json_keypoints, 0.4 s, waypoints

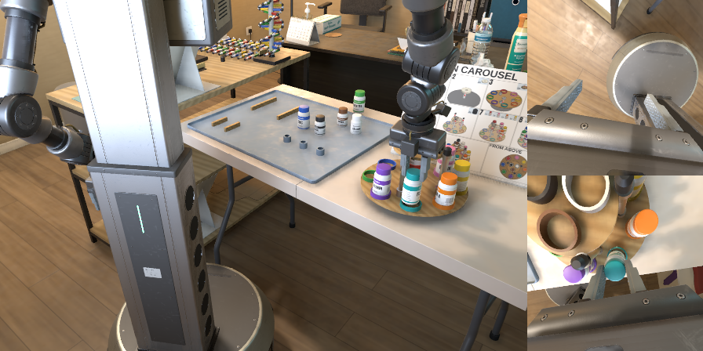R -13 -630 846, 14 -9 -99, -52 -85 1, 34. L 95 248 584, 8 -3 -100, -13 -99 2, 110. Base. Camera -934 -457 1373, 84 17 -51, 18 -98 -3
{"right": {"points": [-29.6, -618.4, 963.8, 1.4, -606.9, 845.3, -26.5, -652.6, 845.7]}, "left": {"points": [85.3, 251.0, 703.3, 86.9, 183.4, 584.7, 103.3, 312.4, 582.7]}, "base": [0.0, 0.0, 0.000]}

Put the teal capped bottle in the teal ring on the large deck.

{"right": {"points": [-31.0, -622.2, 959.3, -0.3, -612.5, 841.3, -25.0, -652.9, 841.1]}, "left": {"points": [85.2, 250.9, 703.4, 86.8, 183.3, 584.9, 103.2, 312.3, 582.9]}}
